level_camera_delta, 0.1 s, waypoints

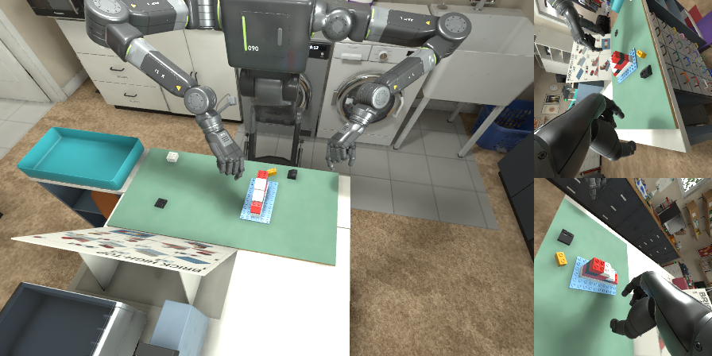R -123 646 486, -17 97 -19, 77 1 -64, 31, tips 15 16 125, 15 78 125, 7 44 74, -10 41 66, -22 39 59. L 230 671 528, 16 86 -49, 95 0 32, 31, tips 15 -15 125, 15 -79 125, 6 -43 74, -10 -40 66, -22 -39 60. Base. Camera 781, -1 81 58, 100 1 0

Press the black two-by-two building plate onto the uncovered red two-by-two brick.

R449507491515528484501t500500500i500500500m500500500r500500500l500500500 L500500500500500500501t499501500i500501500m500500500r500499499l500500499 B500500500
